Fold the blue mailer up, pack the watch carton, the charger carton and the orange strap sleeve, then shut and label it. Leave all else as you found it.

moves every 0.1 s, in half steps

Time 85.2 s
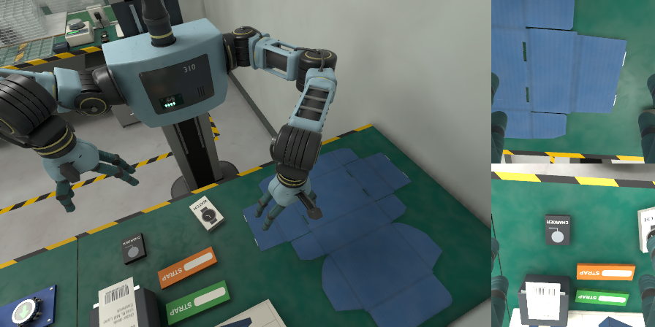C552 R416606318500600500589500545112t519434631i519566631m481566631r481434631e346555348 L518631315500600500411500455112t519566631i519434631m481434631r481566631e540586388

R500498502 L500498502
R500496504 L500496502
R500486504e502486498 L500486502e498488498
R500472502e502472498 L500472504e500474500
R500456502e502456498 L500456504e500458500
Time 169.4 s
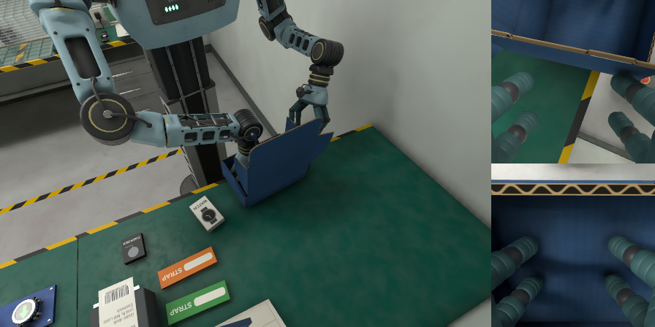C552 R497661360502600497586500550054t519465631i519535631m481535631r481465631e429578339 L541636387476590463436514575060t519537631i519461631m481461631r481539631e522593481

L474516468532588500500t500501500e594504398
L480512476498604486500
L488514484474616480500t500502500
Rt500503501 L494516490456622480500
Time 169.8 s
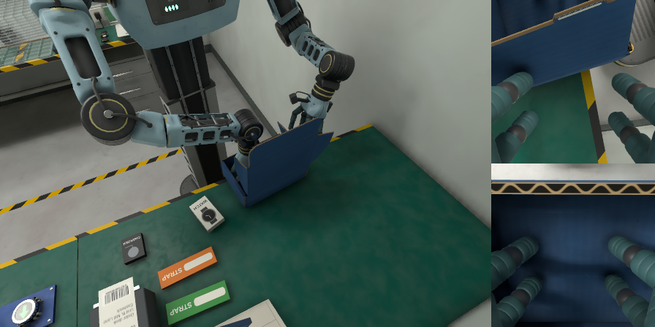C552 R497661360502600497587500550054t519465631i519535631m481535631r481465631e429577339 L537638383467592481489517598061t519538631i519461631m481461631r481539631e536593468

L494518492448626482500t500499500
L490516490442626484500t500499500i500501500m500501500r500499500
L484512488440622486500i500501500
L484508490454590492500i500501500
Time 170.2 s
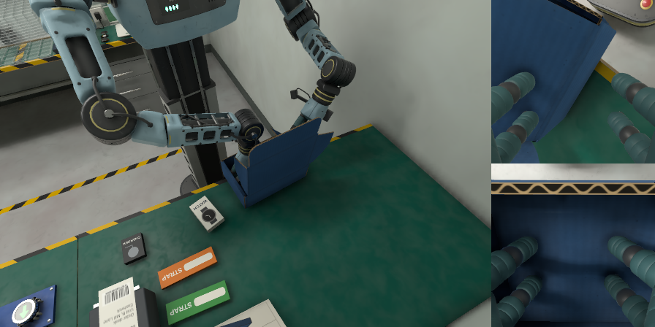C552 R497661360501600497587500550054t519465631i519535631m481535631r481465631e429577339 L536640381460589477554543572059t519538631i519463631m481462631r481539631e543589469

hold
hold
L498500500496506498500
Ri500511502
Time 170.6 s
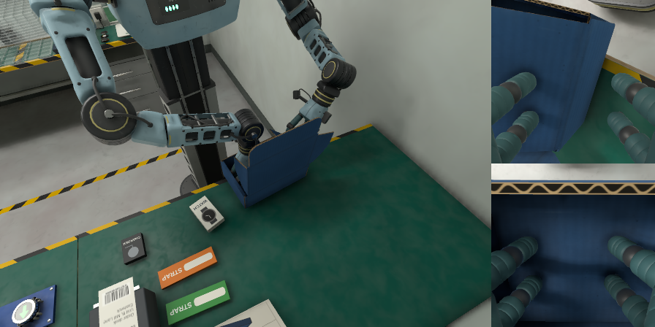C552 R497661360501600497587500550054t519465631i519535631m481535631r481465631e429577339 L535640381457587476564548560058t519538631i519463631m481462631r481538631e544588469

Ri500511501 Li500499501
Li500498501
Ri500511501 L498506494492508502500t500498500i500503500m500503500r500497500
L494518484476526508500t500492499i500512499m500512499r500488499e490510492
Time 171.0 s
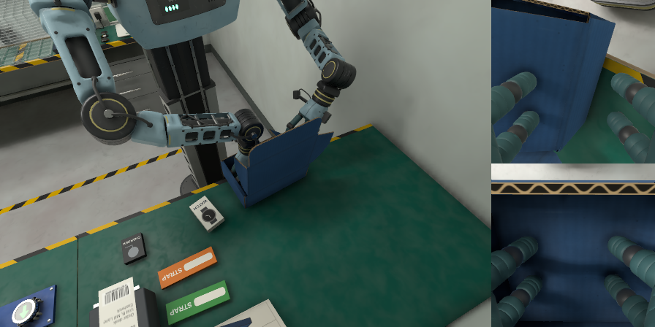C552 R497661360501600497587500550054t519465631i519535631m481535631r481465631e429577339 L535641381456586475565549558057t519537631i519464631m481463631r481537631e544588469

L486526476470536508500t500486497i500522495m500522496r500478496
Rt500503500 L478526476478530500500t500478494i500534490m500533490r500467490
L476520480494516490500t500482496i500526493m500525493r500475493
L482514488506506482500t500505502i500489503m500491502r500509502
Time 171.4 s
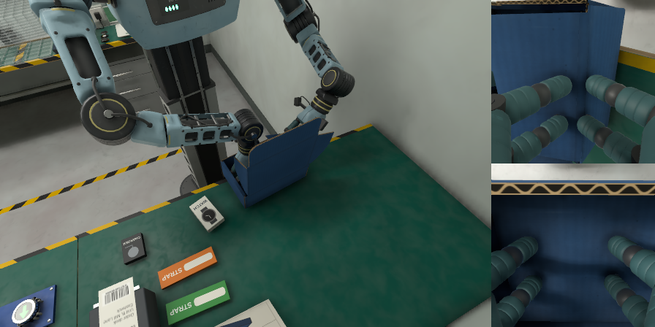C552 R497661360502600497587500550054t519465631i519535631m481535631r481465631e429578339 L532644377453584473573555542006t519516627i519493624m481490625r481512625e543589467

L488510494512502478500t500509505i500482507m500482507r500516506
L492510494512500478500t500510504i500476508m500476508r500518506
Ri500512501 L496508496510500482500t500500501i500484505m500490504r500511505
Rt501503500 L504506500508500488500i500490503m500501500r500501501
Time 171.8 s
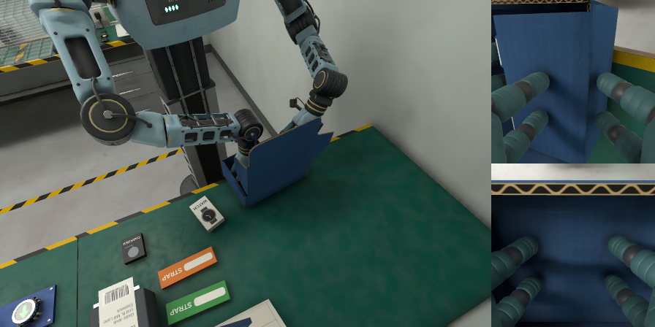C552 R497661360502600497587500550054t518465631i519535631m481535631r481465631e429578339 L531645377462590479578544544037t519525631i519472632m481470632r481528632e543590464

L506510504506500490500t500495500i500503501m500507499r500495500
L506518504506500490500t500496500i500506499m500508499r500492499
L504528504508500486500t500496500i500508499
L500536502512500478500t500499499i500505498m500504499r500498499
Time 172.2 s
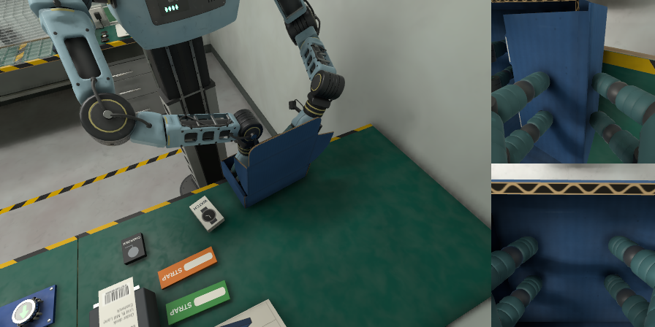C552 R497661360502600497586500550054t519465631i519536631m481535631r481465631e429578339 L532648377468593482581537546031t519521631i519474632m481474632r481522631e543590463

Rt500502501 L496542500518500470500t500494498i500511497m500510497r500491497
L494548498522500462500
L496542498520500466500t500496499r500493498
L500526500510500478500t500497500i500507499m500506499r500495499
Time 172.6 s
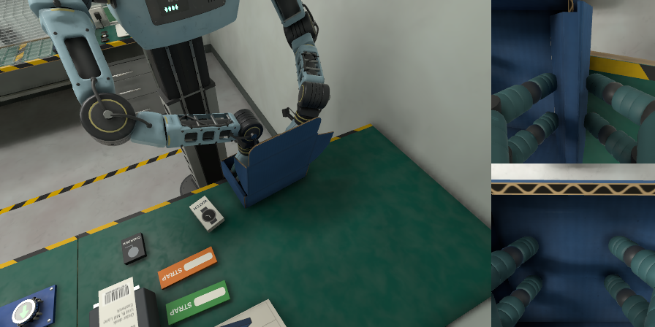C552 R497661360502600497586500550054t519465631i519536631m481535631r481465631e429578339 L531654377485599492586517549019t519517629i519481630m481481630r481516629e542592458

L502512500500500494500i500506499m500505499r500495499
L504504502494500506500t500496499i500506498m500505498r500494498
L506500502494500512500i500507498m500506499r500493498
Rt500501501 L506498502494500514500t500495498i500509497m500508498r500492497
